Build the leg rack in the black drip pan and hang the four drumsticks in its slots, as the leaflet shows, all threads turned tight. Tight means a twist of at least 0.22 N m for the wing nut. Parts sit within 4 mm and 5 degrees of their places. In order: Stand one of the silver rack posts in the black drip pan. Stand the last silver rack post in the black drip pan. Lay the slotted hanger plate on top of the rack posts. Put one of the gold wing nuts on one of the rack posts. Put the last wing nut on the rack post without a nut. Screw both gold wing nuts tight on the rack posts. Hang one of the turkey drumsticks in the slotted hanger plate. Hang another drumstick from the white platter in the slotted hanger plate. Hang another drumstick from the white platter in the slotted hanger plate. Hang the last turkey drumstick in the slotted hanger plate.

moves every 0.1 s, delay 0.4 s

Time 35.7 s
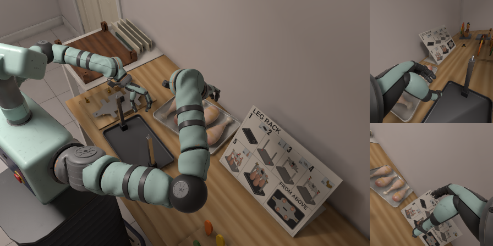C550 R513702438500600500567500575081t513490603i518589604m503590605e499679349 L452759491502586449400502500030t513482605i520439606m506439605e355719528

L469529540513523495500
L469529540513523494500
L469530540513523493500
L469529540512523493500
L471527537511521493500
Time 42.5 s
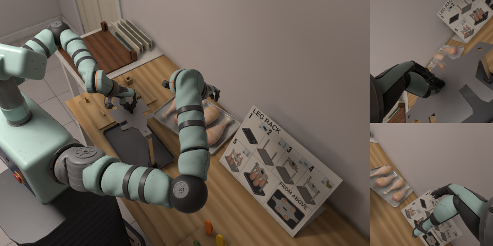C550 R513702438500600500567500575081t513490603i518589604m503590605e499679349 L445747477499600500417500444007t512471604i520451605m505451605e380695523

L498498500
L498500500501499499500
L498502499
L499502498502499499500
L499503499503498499500
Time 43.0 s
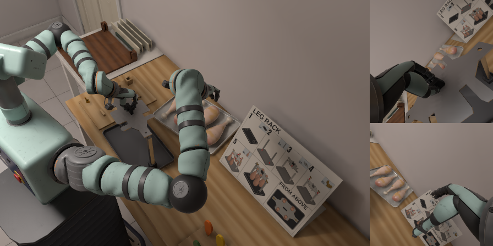C550 R513702438500600500567500575081t513490603i518589604m503590605e499679349 L445747477499600500417500444007t512471604i520451605m505451605e380696523

L498502499
L498501499
L499500500
L501499502
L502499503
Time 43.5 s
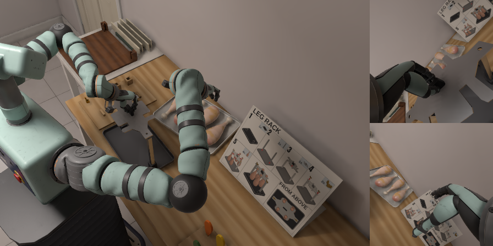C550 R513702438500600500567500575081t513490603i518589604m503590605e499679349 L445750476501600504419503442007t512471604i520451605m505451605e382697522

L502499503
L502499502
L502499502
L500499501
L497499499
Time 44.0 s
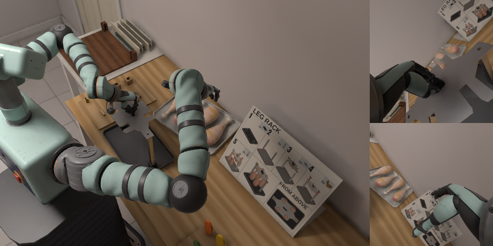C550 R513702438500600500567500575081t513490603i518589604m503590605e499679349 L446750477501600504419503442007t512471604i520451605m505451605e382697522

L496499497
L495499497
L494499497
L494499497
L497499499
